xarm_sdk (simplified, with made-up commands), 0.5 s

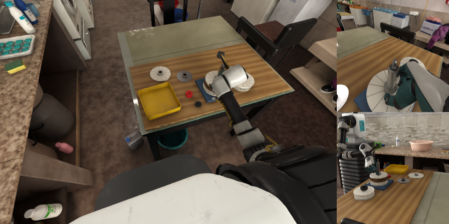R 510 -459 106, 47 17 -87, 34 -94 0, 24, tips 16 20 124, 16 74 125, 7 44 71, -10 40 63, -21 40 57. Base. Camera 69 -26 670, 48 -16 -86, -31 -95 1
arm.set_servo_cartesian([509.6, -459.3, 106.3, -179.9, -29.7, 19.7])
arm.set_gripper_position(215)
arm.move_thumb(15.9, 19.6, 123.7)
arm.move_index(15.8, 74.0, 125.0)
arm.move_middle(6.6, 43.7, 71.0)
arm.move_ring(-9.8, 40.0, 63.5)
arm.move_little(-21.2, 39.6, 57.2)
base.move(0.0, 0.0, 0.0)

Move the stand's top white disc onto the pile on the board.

arm.set_servo_cartesian([510.5, -459.2, 178.9, -179.9, -29.8, 19.8])
arm.set_gripper_position(37)
arm.move_thumb(16.5, 34.5, 121.6)
arm.move_index(16.8, 59.1, 122.8)
arm.move_middle(6.6, 43.7, 65.3)
arm.move_ring(-9.7, 40.1, 58.9)
arm.move_little(-20.8, 39.7, 53.3)
